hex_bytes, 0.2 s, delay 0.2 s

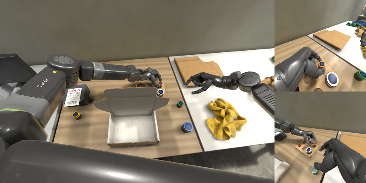R 283 507 352, -68 71 -18, -26 -1 96, 29, tips 15 17 124, 15 77 125, 6 43 74, -10 40 66, -21 39 60. L 142 596 446, 61 74 -28, -41 0 -91, 12, tips 15 -28 124, 16 -65 125, 7 -45 63, -10 -43 56, -22 -42 50. Base. Head 8 57. Camera 1448, 0 84 54, 100 0 0

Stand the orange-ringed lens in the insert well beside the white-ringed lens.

800800800800800800B2F8008008008008008008008008008008008008008008007D07FD832800800800FFF800800800800800800800800800800800800800800800800800800800800
